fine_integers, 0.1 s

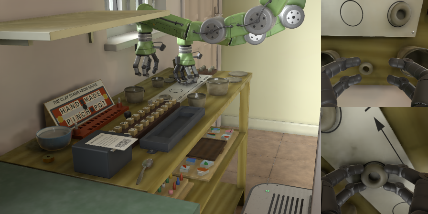R 528 3 11, 0 0 -100, -82 57 0, 34, tips 19 -26 130, 18 24 130, -18 23 130, -18 -24 131. L 636 188 88, 0 0 -100, 1 100 0, 48, tips 18 32 131, 18 -32 130, -18 -32 131, -18 32 131. Base. Camera -65 1593 453, 40 -86 -31, -91 -41 -3
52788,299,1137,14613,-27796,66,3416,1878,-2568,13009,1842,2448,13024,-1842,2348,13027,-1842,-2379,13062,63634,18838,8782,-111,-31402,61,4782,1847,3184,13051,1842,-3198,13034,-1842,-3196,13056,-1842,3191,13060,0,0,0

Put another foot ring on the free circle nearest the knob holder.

52791,304,1148,14613,-27799,64,3615,1878,-2720,13001,1842,2599,13027,-1842,2494,13022,-1842,-2479,13063,63648,18834,8772,-111,-31401,50,4816,1846,3241,13023,1842,-3228,13027,-1842,-3206,13049,-1842,3199,13052,-3,10,0
